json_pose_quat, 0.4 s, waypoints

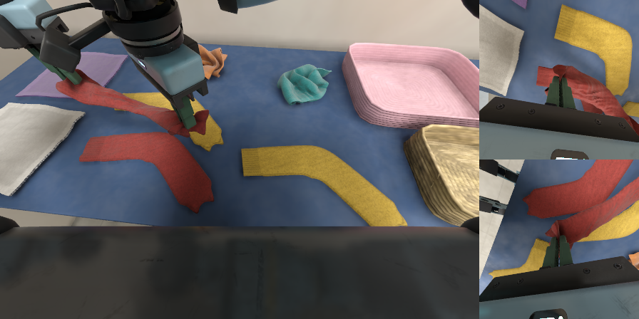R 415 95 161, 0 0 -100, 74 67 0, 5. L 533 363 161, 0 -1 -100, 9 -100 1, 3. Base. Head 0 61. Camera 214 1 375, 48 0 -88, 0 -100 0
{"right": {"position": [0.415, 0.095, 0.161], "rotation": [0.001, -0.403, -0.915, 0.001], "gripper": 0.005}, "left": {"position": [0.533, 0.363, 0.161], "rotation": [0.003, 0.999, 0.043, 0.001], "gripper": 0.003}, "base": [0.000, 0.000, 0.000], "head": [0.001, 1.066]}

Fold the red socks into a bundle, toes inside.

{"right": {"position": [0.415, 0.098, 0.161], "rotation": [0.001, -0.403, -0.915, -0.001], "gripper": 0.006}, "left": {"position": [0.533, 0.365, 0.161], "rotation": [0.000, 0.999, 0.043, 0.001], "gripper": 0.000}}
